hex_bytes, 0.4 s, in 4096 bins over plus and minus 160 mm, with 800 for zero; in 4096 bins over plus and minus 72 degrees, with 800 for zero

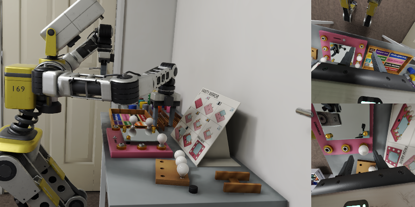R 54 294 1177, -1 100 0, 93 0 37, 57. L -228 157 1374, 0 100 0, -21 0 98, 52. Base. Camera 430, 2 18 98, 100 -8 0

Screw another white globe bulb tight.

39A88786A7FD7FE6BE7A480080080080080080087A800800800
